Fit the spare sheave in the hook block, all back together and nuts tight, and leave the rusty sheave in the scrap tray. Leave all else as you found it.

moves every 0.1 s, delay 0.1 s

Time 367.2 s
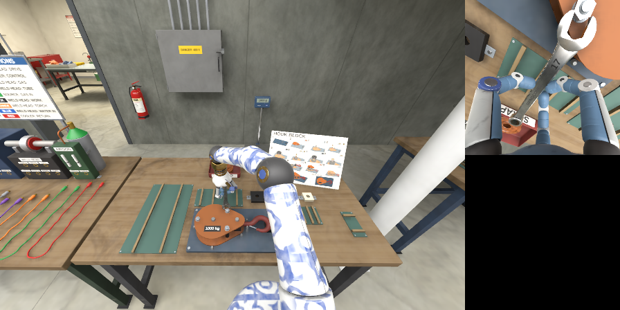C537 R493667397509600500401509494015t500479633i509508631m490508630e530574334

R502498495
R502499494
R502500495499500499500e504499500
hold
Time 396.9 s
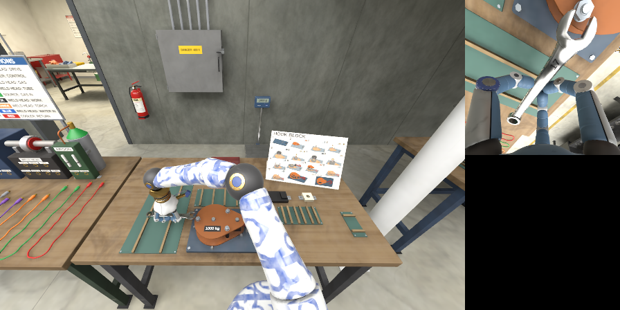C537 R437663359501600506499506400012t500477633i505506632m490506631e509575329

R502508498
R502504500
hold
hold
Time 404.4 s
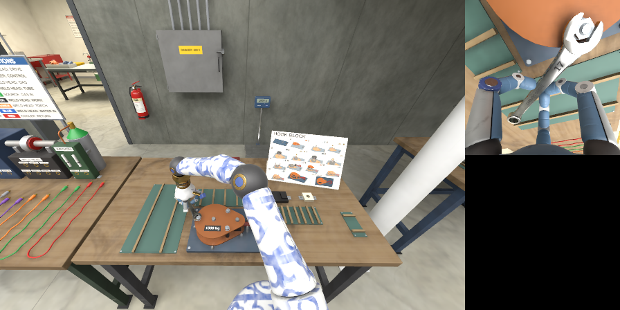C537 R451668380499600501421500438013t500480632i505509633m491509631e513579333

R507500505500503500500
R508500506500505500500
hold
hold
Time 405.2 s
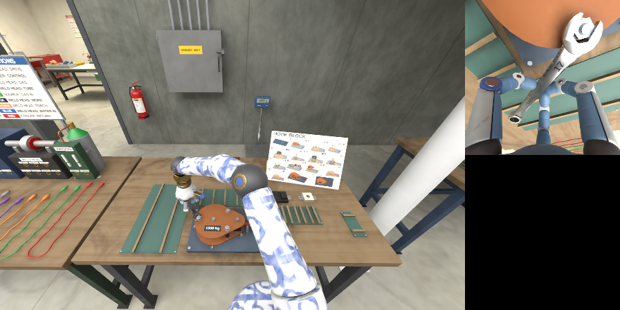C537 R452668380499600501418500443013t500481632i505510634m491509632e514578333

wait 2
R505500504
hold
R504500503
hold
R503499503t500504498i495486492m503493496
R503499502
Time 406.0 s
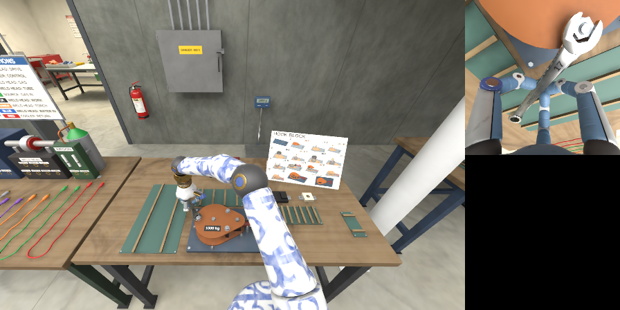C537 R452668381499600501417500445013t500481633i505510634m491509632e513578333

R502500502
R502500502
hold
R502499501
R501499501
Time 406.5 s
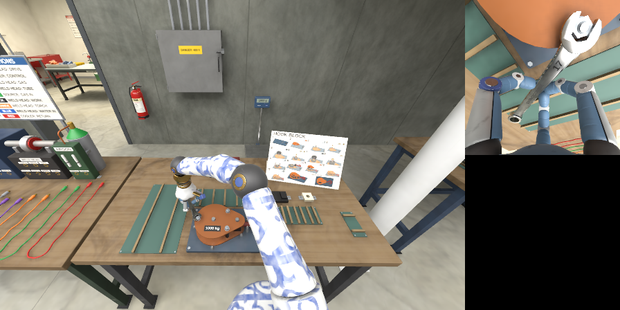C537 R451668380499600501416500445012t500480633i505509633m491508631e513578333

R501500501
R501500500
R500500500
R500499500
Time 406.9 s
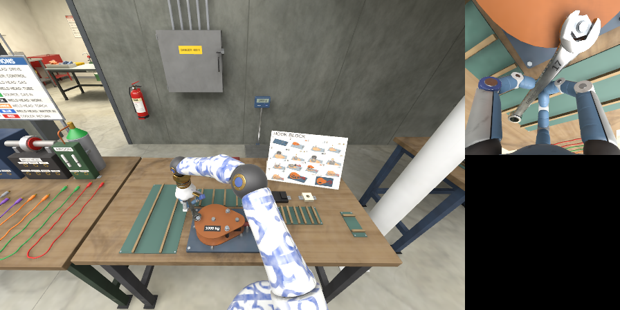C537 R451668380500600501416500445012t500479633i505508633m491508631e513578333

R500499500
R499499500m502495498
R499499499
hold
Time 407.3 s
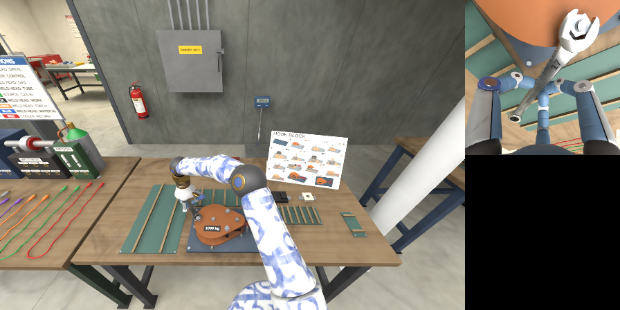C537 R450668380500600501416500445011t500478634i505507633m491507630e512578333

hold
R499499501
R498499502t500508496m501496499
R497499503
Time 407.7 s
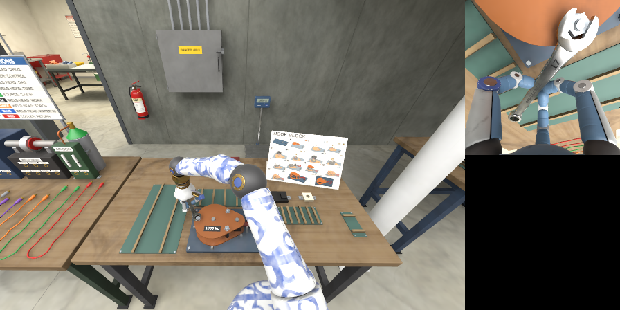C537 R450668380500600501416500445011t500477634i505506633m491506631e512578333

R496500504
R496500504
R497499504
hold
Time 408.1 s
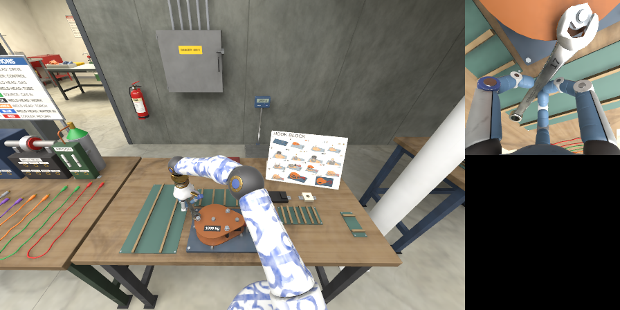C537 R449668381500600501416500445011t500477634i506506633m492506631e511580333

hold
hold
R497499503t500509495i495491494m500497499
R495499505
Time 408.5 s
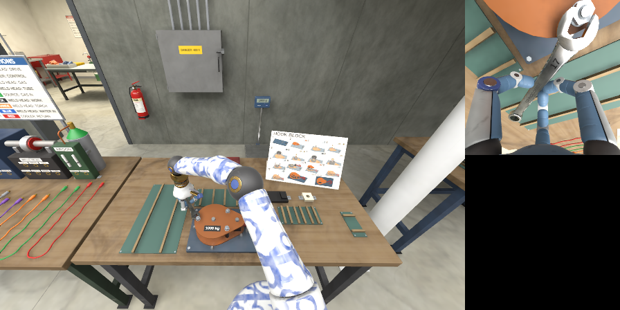C537 R448668381500600501416500445011t500477634i506506633m492506631e510581333

R494500505
R495500504
hold
R499499501
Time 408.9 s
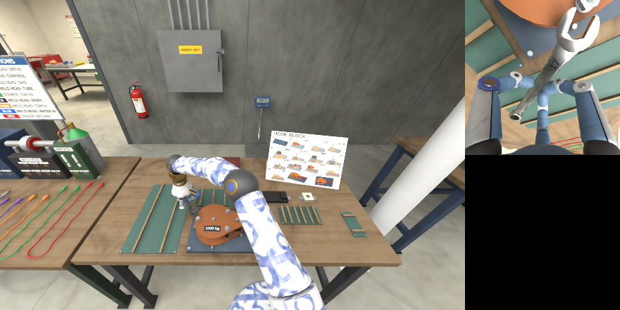C537 R446668383500600501416500445011t500477634i505506633m491506631e508583333

hold
hold
R500494499
R500488499
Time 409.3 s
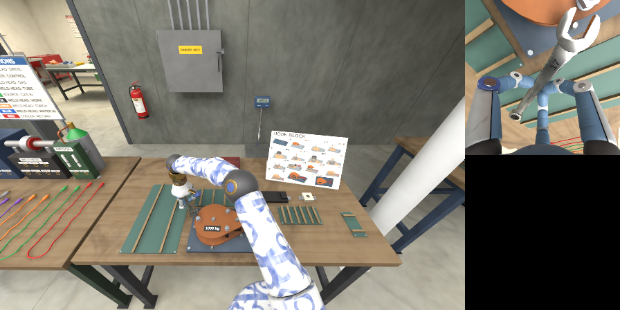C537 R446668383500600501416500445011t500477634i505506633m491506631e507584333

R501482500
R501479500500501500500
R505478499500504500500t500510494i496491495m500497500e508491498
R513481498500507500500e513487499
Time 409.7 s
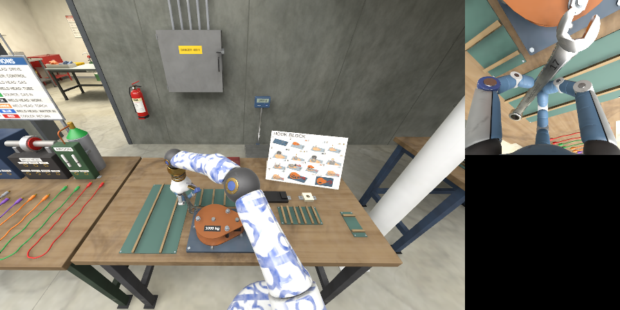C537 R446660383499600501416500446011t500477634i505506633m491506631e508581332

R527488499500515500500
R538495498499522500500
R548499496499528500500
R554500496499531500500
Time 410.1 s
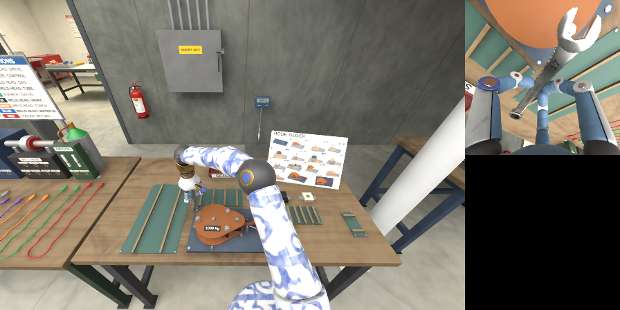C537 R459656383499600502405500469011t500477634i505506633m491506631e517572331

R557499496499533500500
R557499496499534500500
R557499496499534500500
R556499496499533500500
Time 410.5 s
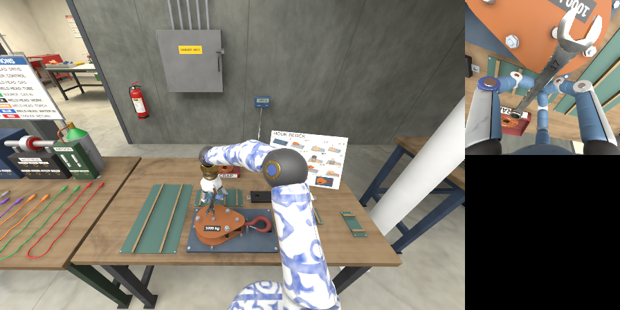C537 R483656381499600502402499518011t500477634i505506633m491506631e531560324

R556499496499532500500
R556500496499532500500
R556500496499532500500
R556499496499532500500
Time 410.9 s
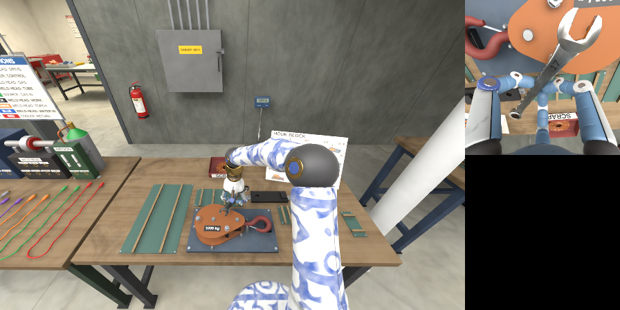C537 R507656379499600502422498562011t500477634i505506633m491506631e540552317

R556499496498531500500
R556499497499530500500
R556500497499530500500
R555499496499529500500e518497493
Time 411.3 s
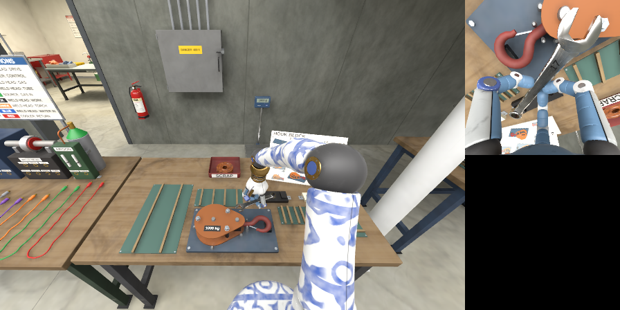C537 R531656377499600501458499591011t500477634i505506633m491506631e547548311

R556499496499528500500e518499494
R556499497499527500500
R556500497498527499500
R556500496498527499500i496491495m500496499
